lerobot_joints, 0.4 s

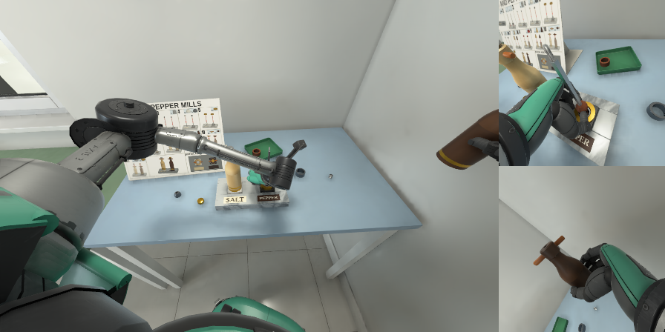R joints -17 57 26 140 28 -38 123, 486 -268 352, 70 70 -14, 71 -70 0, 47, tips 15 13 124, 21 75 125, 3 75 125, -12 73 122, -28 90 109. L joints 90 33 -109 108 43 -94 159, 504 127 69, 35 -14 -93, -36 -93 0, 11, tips 17 -28 106, 17 -65 108, 6 -43 67, -10 -41 60, -21 -40 54. Torso joints 291. Base. Head 21 40. Camera 113 31 529, 66 28 -70, 36 -93 -3
{"right_j1.pos": -17.5, "right_j2.pos": 56.9, "right_j3.pos": 26.4, "right_j4.pos": 140.4, "right_j5.pos": 28.4, "right_j6.pos": -38.0, "right_j7.pos": 122.8, "right_grip.pos": 49, "right_thumb_x.pos": 14.5, "right_thumb_y.pos": 13.4, "right_thumb_z.pos": 124.1, "right_index_x.pos": 21.4, "right_index_y.pos": 75.0, "right_index_z.pos": 125.0, "right_middle_x.pos": 3.3, "right_middle_y.pos": 75.3, "right_middle_z.pos": 125.2, "right_ring_x.pos": -12.3, "right_ring_y.pos": 73.0, "right_ring_z.pos": 121.5, "right_little_x.pos": -27.9, "right_little_y.pos": 90.1, "right_little_z.pos": 109.0, "left_j1.pos": 89.6, "left_j2.pos": 32.9, "left_j3.pos": -109.4, "left_j4.pos": 108.0, "left_j5.pos": 43.1, "left_j6.pos": -93.9, "left_j7.pos": 159.0, "left_grip.pos": 12, "left_thumb_x.pos": 17.2, "left_thumb_y.pos": -27.6, "left_thumb_z.pos": 106.5, "left_index_x.pos": 17.4, "left_index_y.pos": -64.6, "left_index_z.pos": 108.3, "left_middle_x.pos": 6.3, "left_middle_y.pos": -43.4, "left_middle_z.pos": 67.3, "left_ring_x.pos": -9.6, "left_ring_y.pos": -40.9, "left_ring_z.pos": 59.7, "left_little_x.pos": -21.2, "left_little_y.pos": -40.1, "left_little_z.pos": 54.4, "t1.pos": 290.8, "forward.pos": 0.0, "left.pos": 0.0, "turn_left.pos": 0.0, "pan.pos": 21.4, "tilt.pos": 40.2}

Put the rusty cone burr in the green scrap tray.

{"right_j1.pos": -17.4, "right_j2.pos": 57.1, "right_j3.pos": 26.5, "right_j4.pos": 140.4, "right_j5.pos": 28.6, "right_j6.pos": -38.2, "right_j7.pos": 122.9, "right_grip.pos": 33, "right_thumb_x.pos": 16.0, "right_thumb_y.pos": 32.0, "right_thumb_z.pos": 121.7, "right_index_x.pos": 20.4, "right_index_y.pos": 65.0, "right_index_z.pos": 124.0, "right_middle_x.pos": 4.3, "right_middle_y.pos": 71.3, "right_middle_z.pos": 125.2, "right_ring_x.pos": -12.7, "right_ring_y.pos": 70.0, "right_ring_z.pos": 121.3, "right_little_x.pos": -27.8, "right_little_y.pos": 90.2, "right_little_z.pos": 109.0, "left_j1.pos": 97.7, "left_j2.pos": 35.8, "left_j3.pos": -103.6, "left_j4.pos": 113.3, "left_j5.pos": 51.4, "left_j6.pos": -99.9, "left_j7.pos": 154.1, "left_grip.pos": 8, "left_thumb_x.pos": 17.2, "left_thumb_y.pos": -30.1, "left_thumb_z.pos": 105.5, "left_index_x.pos": 18.0, "left_index_y.pos": -60.6, "left_index_z.pos": 106.3, "left_middle_x.pos": 6.3, "left_middle_y.pos": -44.4, "left_middle_z.pos": 65.8, "left_ring_x.pos": -10.6, "left_ring_y.pos": -41.9, "left_ring_z.pos": 58.2, "left_little_x.pos": -21.2, "left_little_y.pos": -41.1, "left_little_z.pos": 52.9, "t1.pos": 289.6, "forward.pos": 0.0, "left.pos": 0.0, "turn_left.pos": 0.0, "pan.pos": 21.3, "tilt.pos": 40.2}
